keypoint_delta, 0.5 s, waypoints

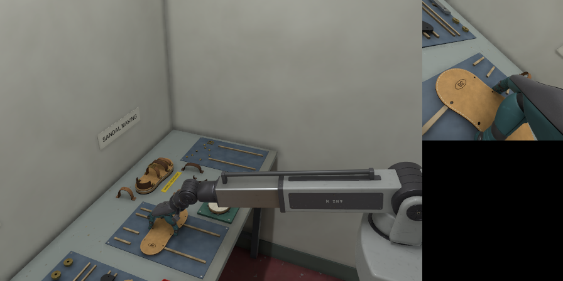R -183 939 932, 0 100 0, -93 0 36, 90, tips 15 -4 122, 24 100 120, 6 101 122, -8 29 65, -16 31 56. Base. Camera 1758, 0 51 86, 100 0 0

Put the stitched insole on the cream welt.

R540440530486500505514500495t500519501i500494502m500485501r500500497l500500501 B500500500
